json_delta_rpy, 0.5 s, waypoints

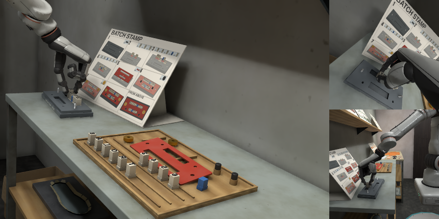R 527 185 58, 1 -1 -100, 100 -4 1, 0, tips 30 50 177, 29 84 178, 7 58 91, -14 54 83, -30 53 77. Base. Camera 15 -1037 388, 58 76 -27, 81 -58 12

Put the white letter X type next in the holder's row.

{"arm": {"position": {"x": 0.0, "y": -1.4, "z": -7.5}, "rotation": {"roll": 0.0, "pitch": -0.4, "yaw": 0.0}, "thumb": {"thumb_x": 0.4, "thumb_y": 3.5, "thumb_z": -1.0}, "index": {"index_x": 0.3, "index_y": -3.8, "index_z": -1.2}, "middle": {"middle_x": 0.0, "middle_y": 0.1, "middle_z": 0.0}, "ring": {"ring_x": 0.0, "ring_y": 0.1, "ring_z": -0.1}, "little": {"little_x": 0.9, "little_y": -0.1, "little_z": 0.7}}}
